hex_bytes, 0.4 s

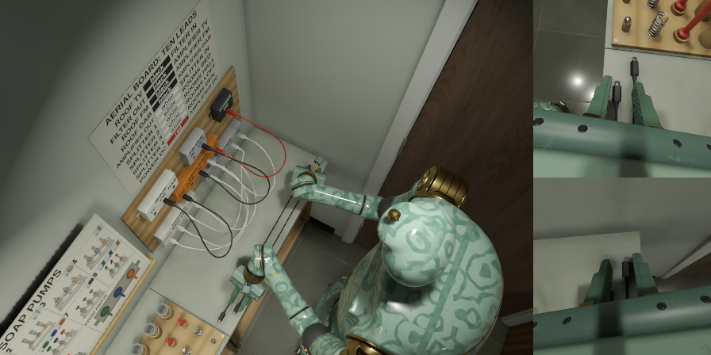R 145 1534 733, 25 71 66, 94 -1 -35, 28. L -123 1534 254, -43 71 -56, -80 -1 61, 28. Base. Camera 1593, -2 91 42, 100 2 0

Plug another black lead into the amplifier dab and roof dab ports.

7D780382A800800800BE37E27FC82A80C7FE7FBBE3800800800
